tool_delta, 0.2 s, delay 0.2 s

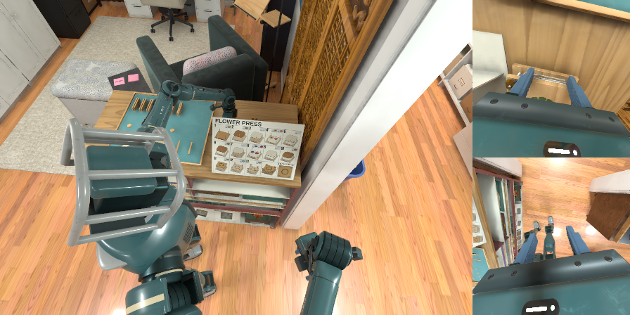R 199 709 90, 0 100 0, 29 0 -96, 58. L -28 1041 859, 0 100 -1, 19 1 98, 65. Base. Camera 1952, 1 85 52, 100 -1 0

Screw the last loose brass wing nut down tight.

R501500500 L498500500500500500501 B515492505
